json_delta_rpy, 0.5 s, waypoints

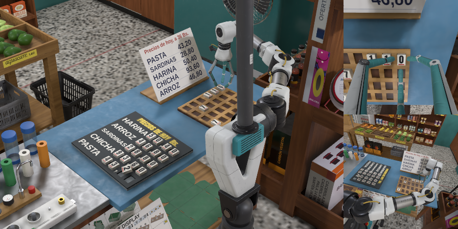R 618 -563 49, 0 1 -100, -45 -89 0, 41, tips 0 -27 199, 24 14 200, -23 13 199. Base. Camera -830 1106 1383, 60 -56 -57, -67 -74 1

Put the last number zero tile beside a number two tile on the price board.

{"arm": {"position": {"x": 1.1, "y": -1.4, "z": -0.6}, "rotation": {"roll": -0.3, "pitch": -0.2, "yaw": -0.3}, "thumb": {"thumb_x": 0.0, "thumb_y": -0.6, "thumb_z": 0.7}, "index": {"index_x": 0.4, "index_y": 0.5, "index_z": -0.4}, "middle": {"middle_x": -0.6, "middle_y": 0.1, "middle_z": -0.5}}, "base": {"forward": 0.1, "left": -0.1, "turn_left": 0.0}}
